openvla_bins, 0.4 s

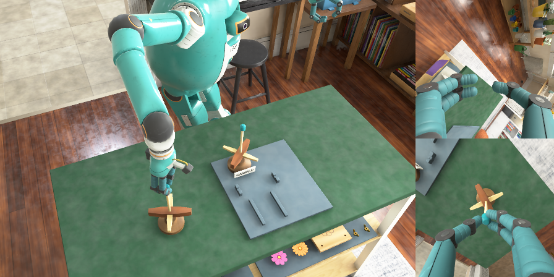R -113 129 1042, 0 66 75, -39 69 -61, 6, tips 0 -12 145, 12 10 146, -12 12 146. L 494 -482 1518, 53 73 43, 77 -18 -62, 23, tips 0 21 130, 12 -19 131, -12 -19 131. Base. Camera 1864, 0 -67 -74

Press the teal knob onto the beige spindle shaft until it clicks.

128 134 134 128 128 128 0 128 128 128 128 128 128 128 128 128 128 128 128 128 128 128 46 128 128 128 128 128 128 128 128 128 128 128 128
